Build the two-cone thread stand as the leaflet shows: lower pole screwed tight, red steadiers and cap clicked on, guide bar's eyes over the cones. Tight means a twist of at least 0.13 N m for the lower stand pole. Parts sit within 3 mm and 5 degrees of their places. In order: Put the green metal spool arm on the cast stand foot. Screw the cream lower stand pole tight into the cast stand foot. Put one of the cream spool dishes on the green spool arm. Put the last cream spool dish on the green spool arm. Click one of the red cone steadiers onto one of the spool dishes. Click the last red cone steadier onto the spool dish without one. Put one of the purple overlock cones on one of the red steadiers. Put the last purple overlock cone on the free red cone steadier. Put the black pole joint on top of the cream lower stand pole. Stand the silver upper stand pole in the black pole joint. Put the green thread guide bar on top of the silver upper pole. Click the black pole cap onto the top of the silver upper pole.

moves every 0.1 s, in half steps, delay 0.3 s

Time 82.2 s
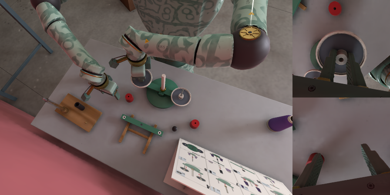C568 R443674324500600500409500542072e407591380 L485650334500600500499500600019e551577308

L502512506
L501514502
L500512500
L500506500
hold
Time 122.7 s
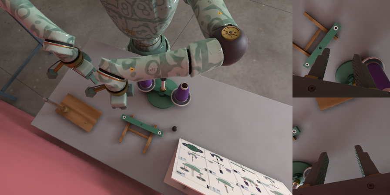C568 R429642328500600500418500558050e383566381 L466646304492600500496500600043e542582314

R402488463498492501500 L400532518492472531500
R405488466498490501500 L400530518490472531500
R412490468499490503500 L400530518488472532500
R431492474499494503500 L400530517487472530500
R453494483498496501500 L402530516485472529500
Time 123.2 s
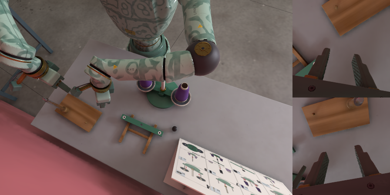C568 R402638319501600500414500550050e375571385 L439655309468594490471500596043e529592313

R476494492 L404528515484472527500
L406528516484472527500
L410528515482474526500
L418526514481476524500
L434518513485480518500e436536548
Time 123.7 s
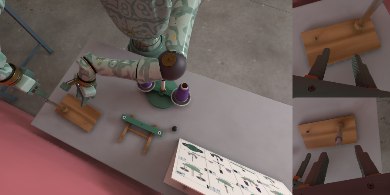C568 R385637313501600500411501545050e375575384 L412664314450581469447500585043e509605318

L455512510488486513500
L478506504
L494502502
L500498500
hold
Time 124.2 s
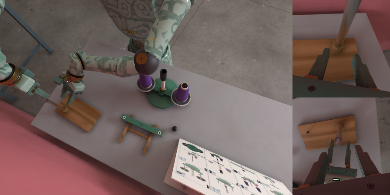C568 R385636313500600500411500545050e375575384 L392670318445565448431500573043e491617331

R500502500 L499500498500498500500
R497510491 L495504485
R493522481 L489514474
R497546484 L485530469
R498566494 L486544473
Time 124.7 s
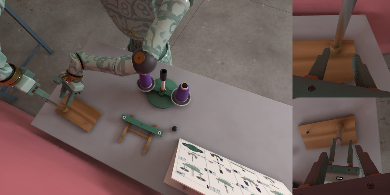C568 R385637312500600500411500545050e375575384 L391671317445565447430500572043e490618332

R499570498 L492542484
R500566500 L496534495
R501550502 L500522500e494506508
R501534502498500501460 L501514502e495502504
R500516500500500500460 L501510502e497502503
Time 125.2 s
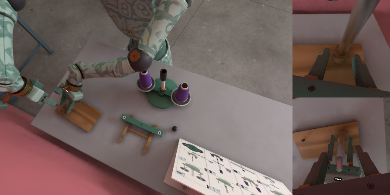C568 R384652310500600500411500545050e379584381 L387680310445565447430500572043e486620336

R500504500501500502460 L503516501
L503520501
L503522501
L503524501
hold
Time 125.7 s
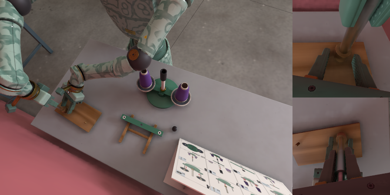C568 R384659310499600501411499545015e380589380 L387682310444563446431500572043e485621337

hold
R499494498 L504528499
R500486500e494484502 L504530499
R500480500 L506532500
R499474498
R499468498
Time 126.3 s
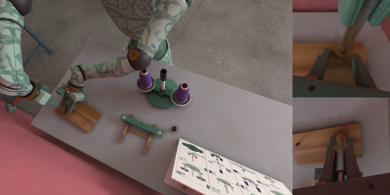C568 R384659310499600501411498545015e380589380 L387682310444562446431500572043e485622338

R499462498
R501458497
R501454497
hold
R501476496
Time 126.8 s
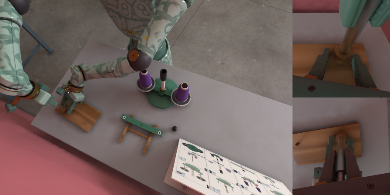C568 R384658310498600501411498545015e379588380 L386682310443562445431500572043e485622338

R501460496
hold
hold
R501476497
R501470497 L507532502
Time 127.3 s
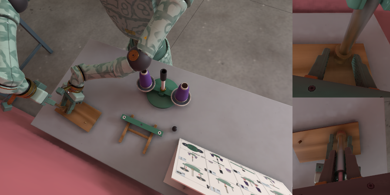C568 R384654310499600501411498545015e379586380 L387682310443562445431500572043e485622338

R501464497
R501460497
R499482503
R496516499
R497512497
